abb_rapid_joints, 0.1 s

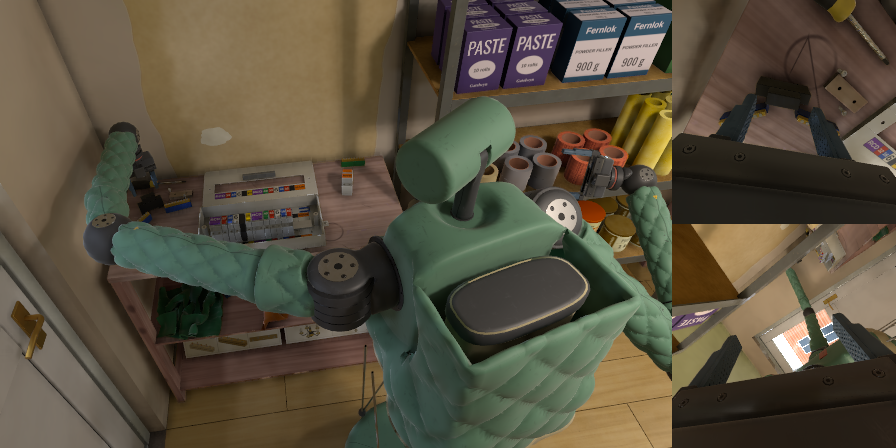R joints -47 29 68 134 -30 76 -132, 281 -516 273, 50 86 5, -31 23 -92, 110. L joints 86 53 -92 64 90 -84 22, 923 602 97, 0 0 -100, 19 -98 0, 64. Torso joints 692. Base. Camera -461 454 1139, 66 -26 -71, -38 -92 -2
T_ROB_R: MoveAbsJ [-47.5,28.9,68.4,133.6,-29.9,76.4,-132.3], vmax, fine, tool0;
T_ROB_R: g_MoveTo 110.0;
T_ROB_L: MoveAbsJ [86.4,53.3,-92.3,63.7,90.1,-84.1,21.6], vmax, fine, tool0;
T_ROB_L: g_MoveTo 63.7;
Set_torso [691.8];
Set_base [0.0,0.0,0.0];

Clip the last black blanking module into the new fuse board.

T_ROB_L: MoveAbsJ [84.3,52.8,-92.0,62.8,89.7,-82.3,21.8], vmax, fine, tool0;
T_ROB_L: g_MoveTo 56.7;
Set_base [0.0,-0.1,0.0];
